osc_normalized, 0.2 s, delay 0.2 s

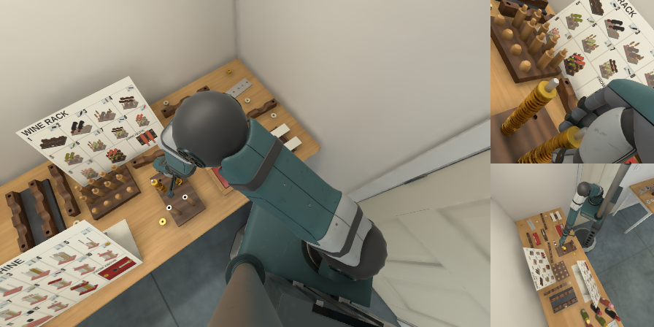R 156 538 140, 0 0 -100, 21 98 0, 18, tips 15 30 124, 24 63 125, 7 64 125. Base. Head 18 69. Camera -7 190 924, 34 11 -93, 31 -95 0

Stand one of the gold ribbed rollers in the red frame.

[0.001, 0.002, 0.080, 0.000, 0.000, 0.000, 0.96, -0.001, 0.012, -0.004, 0.000, -0.009, -0.004, -0.002, -0.007, -0.004, 0.000, 0.000, 0.000, 0.000, 0.000]
